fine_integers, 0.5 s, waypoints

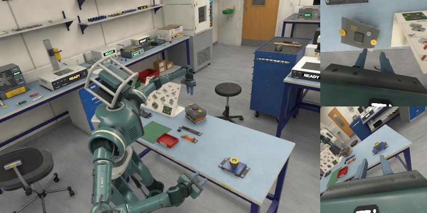R 495 -196 1013, 48 82 -31, 76 -56 -32, 36. L 354 715 1010, 0 0 -100, -69 72 0, 37. Base. Camera 562 -984 1883, -24 84 -50, 97 21 -12
49540,-19650,101339,-19470,-7092,-11494,3614,35360,71474,101015,11725,-29135,-10,3689,0,0,0

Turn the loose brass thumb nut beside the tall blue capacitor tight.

done
